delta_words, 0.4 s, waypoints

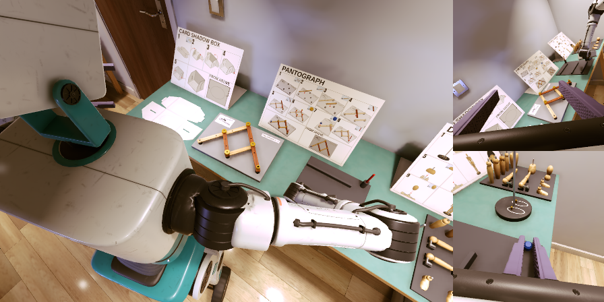R 383 806 184, 74 57 -36, -44 0 -90, 17. L -392 442 570, 96 19 19, 12 32 -94, 128. Base. Camera 835, -4 82 56, 100 4 0

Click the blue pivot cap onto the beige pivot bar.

R left 6 up 35 away 5 ccw 1 close 17 L tipaway 0 B500500500
